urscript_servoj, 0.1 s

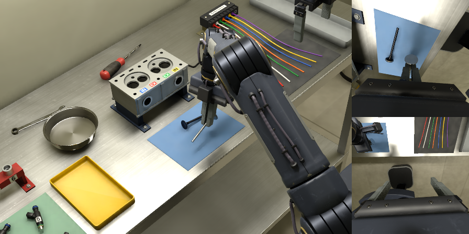R joints -1 5 15 96 -21 85 18, 388 -220 297, 0 0 -100, 0 -100 0, 110. L joints -25 64 5 65 -36 75 -38, 536 3 56, -3 27 -96, -99 -11 0, 5. Torso joints 533. Base. Camera -123 760 1050, 51 -50 -70, -74 -67 -6
servoj([-0.0108, 0.0897, 0.2548, 1.6779, -0.3608, 1.4785, 0.3192]) # right
rq_move(0) # right
servoj([-0.4438, 1.1242, 0.0873, 1.1421, -0.6288, 1.3067, -0.6557]) # left
rq_move(244) # left
set_torso([0.533])
set_base([0.000, 0.000, 0.0000])

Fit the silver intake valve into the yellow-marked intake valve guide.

servoj([-0.3912, 1.0418, 0.1337, 1.1232, -0.5303, 1.2819, -0.6102]) # left
rq_move(254) # left
set_base([0.000, 0.000, 0.0001])
